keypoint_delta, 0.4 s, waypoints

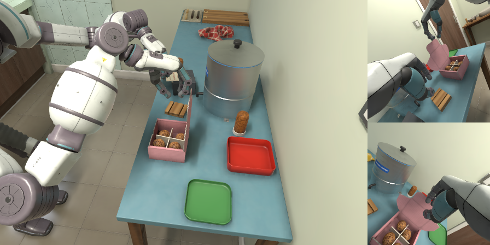R -15 486 672, 28 96 0, 96 -27 9, 22, tips 22 37 153, 30 79 154, 6 79 154. L -75 580 925, 26 93 -27, -63 38 68, 26, tips 21 -35 153, 30 -81 154, 6 -81 154. Base. Camera 759, 2 68 73, 100 -4 0

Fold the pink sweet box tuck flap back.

R535485506510499500517490482t500500501i500501500m500501500 L500500500500501501500501501t500500500i500500500m500500500 B500500500
